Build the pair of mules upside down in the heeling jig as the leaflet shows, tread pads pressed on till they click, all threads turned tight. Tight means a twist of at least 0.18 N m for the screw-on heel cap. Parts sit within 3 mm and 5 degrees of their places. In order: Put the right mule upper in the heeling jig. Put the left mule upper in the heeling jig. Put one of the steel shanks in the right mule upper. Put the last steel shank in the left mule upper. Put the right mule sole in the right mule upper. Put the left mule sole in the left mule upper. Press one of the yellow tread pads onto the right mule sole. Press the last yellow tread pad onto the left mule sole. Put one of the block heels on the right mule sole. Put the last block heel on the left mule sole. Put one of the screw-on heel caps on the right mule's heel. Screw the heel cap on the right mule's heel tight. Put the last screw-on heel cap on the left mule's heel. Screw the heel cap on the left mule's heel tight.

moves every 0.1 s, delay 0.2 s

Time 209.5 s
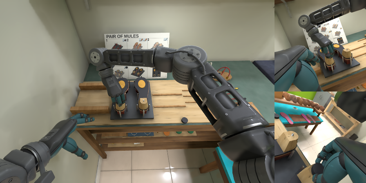C551 R477627341501600497546497411024t516528624i525567625m506567625r490540563e542567332 L459606287537591517502518402096t515512623i521394624m504394625r487393622e436634196 E454550

R500500500500509500500r500501497
R501500500500521500500
R502499499499520500500r500501497
hold
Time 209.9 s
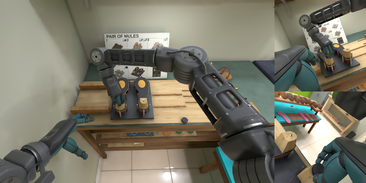C551 R477627341501600498539497408023t514528624i524566625m504567625r490541559e544567332 L459606287537591517502518402096t515512623i521394624m504394625r487393622e436634196 E454550

hold
R499500499500507500500t511543478i497479492r500501499e504497501
R500499498500513500500
R501499498500510500500
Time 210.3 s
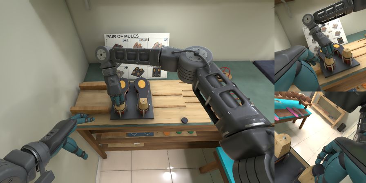C551 R478627341501600497525497403023t510528624i524565625m504567625r490542556e548568333 L459606287537591517502518402096t515512623i521394624m504394625r487393622e436634196 E454550

Rt514543478i494480492
hold
hold
R500499499499507500500
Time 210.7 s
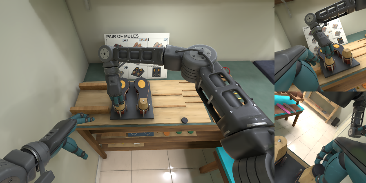C551 R478627341500600497514497401022t508528624i525564625m504567625r490543556e551567334 L459605287537591517502518402096t515512623i521394624m504394625r487393622e436634196 E454550

R500499499499513500500t516543478i497478492
R500499499499510500500
Rt518543478
hold
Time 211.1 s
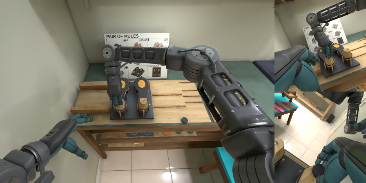C551 R478627341500600496503496400022t507528623i525564625m504567625r490543556e553568334 L459605287537591517502518402096t515512623i521394624m504394625r487393622e436634196 E454550

Rt519542478i494479491
R500499499500502500500
R500500499500508501500t520541479m501479490
R500499499501513501500t520543478
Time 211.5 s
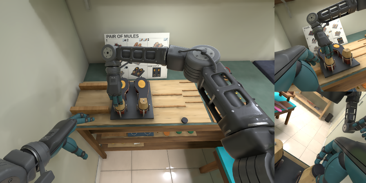C551 R478627341500600496502496400022t508528623i525564625m504567625r490543556e554568334 L459605287537591517502518402096t515512623i521394624m504394625r487393622e436634196 E454550

R501499499500511500500t521544477i496478491e511496501
R501499499500505500500
hold
Rt518544477m498482492
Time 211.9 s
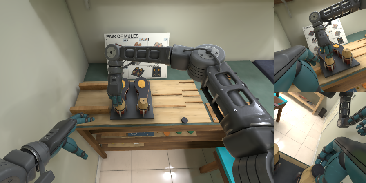C551 R478626341499600496490496401023t509527624i524565625m508566625r490543556e557567335 L459605287537591517502518402096t515512623i521394624m504394625r487393622e436634196 E454550

R501501500500502500500
R501501500500508500500
R501501500499513499500
R502501500499510499500
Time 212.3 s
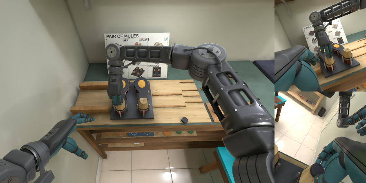C551 R478626341499600497488497401023t511527624i523566626m507565624r490543556e558567335 L459605287537591517502518402096t515512623i521394624m504394625r487393622e436634196 E454550

R501501500500505500500
hold
hold
R501502499500508499500t515543476i497474489m498490495
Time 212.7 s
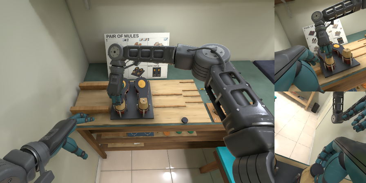C551 R478626341499600496478496402023t511527624i523566626m508565624r490543556e561567335 L459605287537591517502518402096t515512623i521394624m504394625r487393622e436634196 E454550

R501502497500513499500t511536481i497471488m500506504
R502502497499510500500t511533484i498473490m500502502
R502503496499504500500t510535482i502474491m500496499
Rt496529484i504477492m500495498
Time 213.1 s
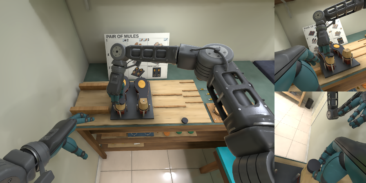C551 R477625341498600497467496406006t522537622i516566624m505551619r490543556e564567335 L459605287537591517502518402096t515512623i521394624m504394625r487393622e436634196 E454550

R504509496t491515493i501486495m500498500r500501499
Rt492509497i499489496m500503502
R502507498t494499501i500495498m501509504r500500501
R500504499t490482507i501507501m501518506r500497506
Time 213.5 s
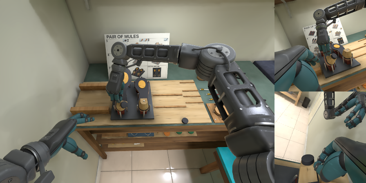C551 R477624341497600496465495406000t527551616i522558624m505547618r490543555e565567335 L459605287537591517502518402096t515512623i521394624m504394625r487393622e436634196 E454550

R500503499t489469508i502516502m501524506r500498507
R501502499501500500500t490468507i502517502m500520504
R501503499t496475503i501512501r500499506
Rt499491500i501505500m500504500
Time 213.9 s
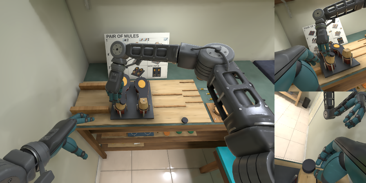C551 R477624342498600496465496406023t517531623i523569625m506568625r490541561e564567335 L459605287537591517502518402096t515512623i521394624m504394625r487393622e436634196 E454550

Rt500499500i500501500
hold
hold
Rt500499500i500501500m500502500
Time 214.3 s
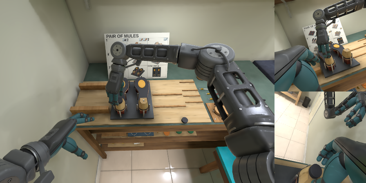C551 R477624342498600497465496406043t515517625i524576626m506575625r490540566e564567335 L459605287537591517502518402096t515512623i521394624m504394625r487393622e436634196 E454550

Rt500499500
Rm500501500
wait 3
R500499500
R500495500
R501489500
R507483499e508490499
R516481498500501500500
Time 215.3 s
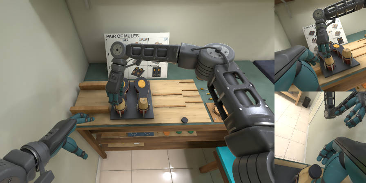C551 R477623342498600497465496406045t515517625i524577626m506577625r490540566e564567335 L459605287537591517502518402096t515512623i521394624m504394625r487393622e436634196 E454550

R530488496
R543498494500502499500
R552507492500503499500
R555512491501503500500
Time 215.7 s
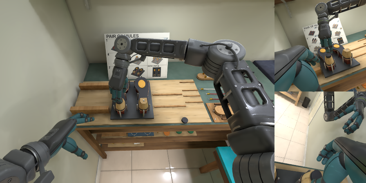C551 R484617341498600497464496407045t515517625i524577626m506577625r490540566e572564334 L459605287537591517502518402096t515512623i521394624m504394625r487393622e436634196 E454550

R555516492501503500500
R554517492500502499500
R554518492500502499500
R554518492500502499500
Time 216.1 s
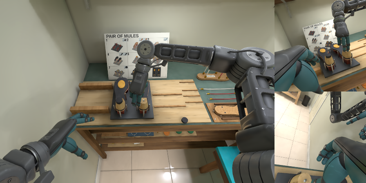C551 R506621337498600499460498408045t515517625i524577626m506577625r490540566e595568329 L459605287537591517502518402096t515512623i521394624m504394625r487393622e436634196 E454550

R554518492500503499500
R554518492500503499500
R554518492500502499500e538513463
R554519492500502499500
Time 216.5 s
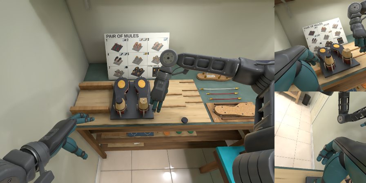C551 R529629334499600499457499410045t515517625i524577626m506577625r490540566e615573318 L459605287537591517502518402096t515512623i521394624m504394625r487393622e436634196 E454550

R552519492501502500500
R550520492501502499500
R540521494500502499500
R529522496
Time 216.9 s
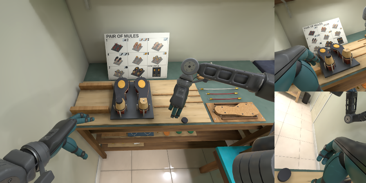C551 R552637331499600500454500411045t515517625i524577626m506577625r490540566e630578302 L459605287537591517502518402096t515512623i521394624m504394625r487393622e436634196 E454550

R516521498500501500500
R507517499
R502510500
hold
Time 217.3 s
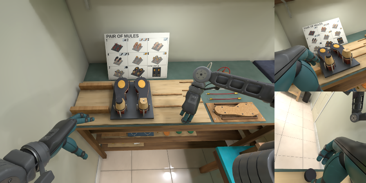C551 R565646328500600500452500413045t515517625i524577626m506577625r490540566e636579292 L459605287537591517502518402096t515512623i521394624m504394625r487393622e436634196 E454550

hold
hold
R499506499500500499500
R499511499e498503503
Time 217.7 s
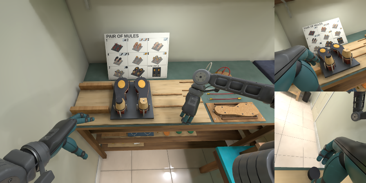C551 R566649328500600500451500413045t515517625i524577626m506577625r490540566e636579293 L459605287537591517502518402096t515512623i521394624m504394625r487393622e436634196 E454550

R499512500
R499509500
R500507500
R500506500
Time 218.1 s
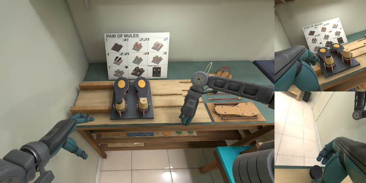C551 R565652328501600500451501413045t515517625i524577626m506577625r490540566e635580294 L459605287537591517502518402096t515512623i521394624m504394625r487393622e436634196 E454550

R500505500
R500503500
hold
hold
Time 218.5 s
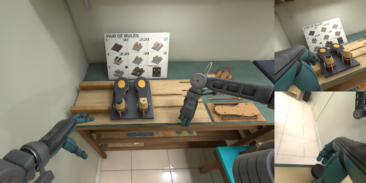C551 R565655328501600500451501413045t515517625i524577626m506577625r490540566e635579294 L459605287537591517502518402096t515512623i521394624m504394625r487393622e436634196 E454550

Rt500506500i500494500m500495500
hold
Ri500494500m500495500
Rt500505500i500494500m500495500
Rt500505500i500494500m500495500
Rt500505500i500494500m500495500
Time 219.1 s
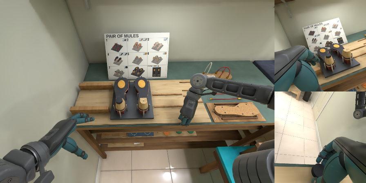C551 R565655328501600501451501413036t515521625i524572626m506573625r490540566e635579294 L459605287537591517502518402096t515512623i521394624m504394625r487393622e436634196 E454550

Rt500506500i500494500m500495500
Rt501505499i500498499m500498499
Rt501510497i499497498m500496498r500501498
Rt502514496i499495498m500495497r500500497
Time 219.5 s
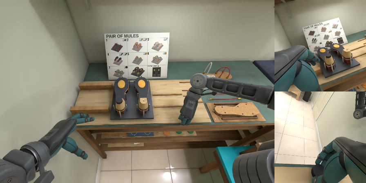C551 R565655328501600501451501413029t515523625i524566626m506568626r490540566e635579294 L459605287537591517502518402096t515512623i521394624m504394625r487393622e436634196 E454550

R500499500t501512497
R500494500i499493498r500500497
R497488501500498500500t501508499i499494499r500500497
R491482502500494500500t501507499i499495499m500496499
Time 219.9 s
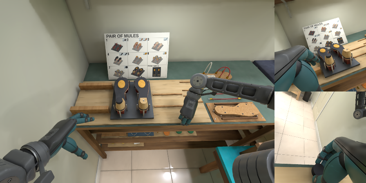C551 R565655328501600500451501413026t515526624i524566625m507568625r490540564e635579294 L459605287537591517502518402096t515512623i521394624m504394625r487393622e436634196 E454550

R481477505501489500500r500500497
R471474507501483500500m500497500
R463472509501477500500r500501497
R458471511501473500500
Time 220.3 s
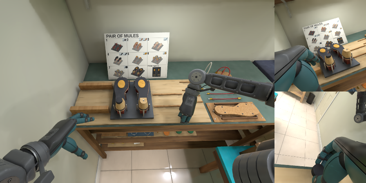C551 R561648329501600501459501409027t515524625i524566626m507567625r490540560e633579298 L459605287537591517502518402096t515512623i521394624m504394625r487393622e436634196 E454550

R455471511501471500500
R453472511501471500500r500501499
R453473511501471500500
R453475511501470500500e443480532
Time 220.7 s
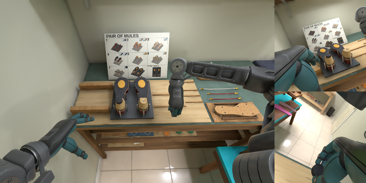C551 R545636333500600503495503400027t515524625i524566626m507567626r490541557e618574315 L459605287537591517502518402096t515512623i521394624m504394625r487393622e436634196 E454550

R453476511501470500500
R454476511502471500500
R459482510501474500500
R465489508501478500500
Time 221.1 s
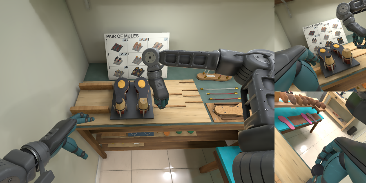C551 R524625338498600504538504408027t515524625i524566626m507567626r490542557e594567329 L459605287537591517502518402096t515512623i521394624m504394625r487393622e436634196 E454550

R475498506501484500500
R487507503501491500500
R496510501
hold
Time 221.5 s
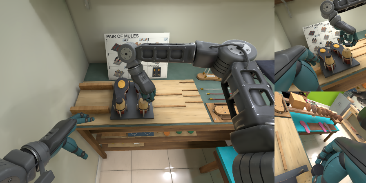C551 R509620342497600504566505425027t515524625i524566626m507567626r490542557e576563334 L459605287537591517502518402096t515512623i521394624m504394625r487393622e436634196 E454550

hold
R500500500
hold
R500502500
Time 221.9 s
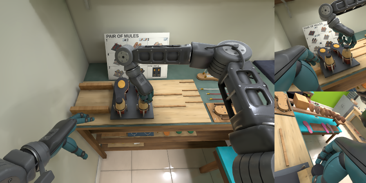C551 R508622342497600505568505427027t515524625i524566626m507567626r490542557e574564334 L459605287537591517502518402096t515512623i521394624m504394625r487393622e436634196 E454550

R501504499499500499500
R501505499499500498500
hold
hold
hold
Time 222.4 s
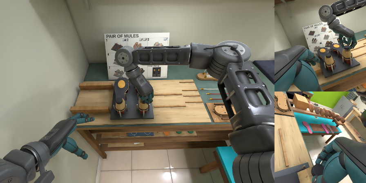C551 R509623342498600504568504427027t515524625i524566626m507567626r490542557e574564334 L459605287537591517502518402096t515512623i521394624m504394625r487393622e436634196 E454550

R499500500
R499502500
R500503500
R500503500
R500503500
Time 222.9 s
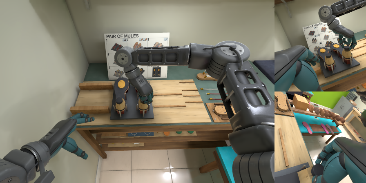C551 R508624342499600504568504427027t515524625i524566626m507567626r490542557e573565334 L459605287537591517502518402096t515512623i521394624m504394625r487393622e436634196 E454550

R500504500
hold
hold
hold
